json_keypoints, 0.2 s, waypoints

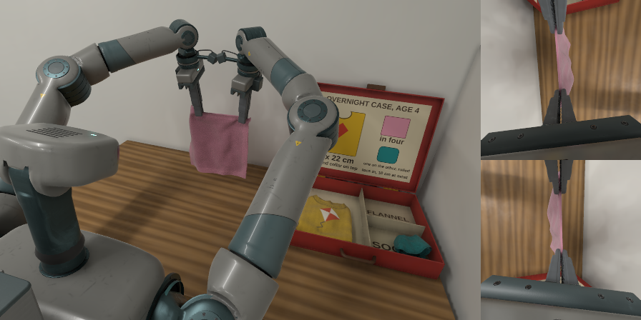R 716 -107 292, 24 9 -97, 96 -16 23, 4. L 715 48 292, 25 -8 -96, -97 -10 -24, 4. Base. Camera -207 -337 651, 85 21 -48, 27 -96 6
{"right": {"points": [686.8, -118.3, 407.5, 704.7, -105.5, 289.0, 727.7, -109.2, 294.4]}, "left": {"points": [684.8, 58.2, 407.4, 703.1, 47.3, 288.7, 726.4, 49.6, 294.5]}, "base": [0.0, 0.0, 0.000]}

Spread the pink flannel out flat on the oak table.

{"right": {"points": [707.4, -114.4, 411.3, 727.9, -102.3, 293.3, 747.1, -105.4, 298.0]}, "left": {"points": [705.4, 61.0, 411.2, 723.7, 50.4, 292.4, 748.6, 52.9, 298.8]}}
